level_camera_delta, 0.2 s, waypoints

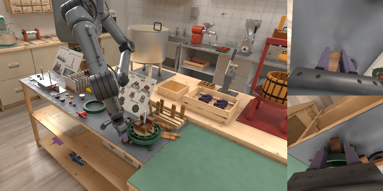R -80 763 923, 21 97 14, -57 0 82, 48. L -168 757 1139, 0 100 0, 49 0 87, 29. Base. Camera 817, 3 46 89, 100 -5 0

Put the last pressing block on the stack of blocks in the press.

R505527504500500499479 L500500501500500500471 B500500500
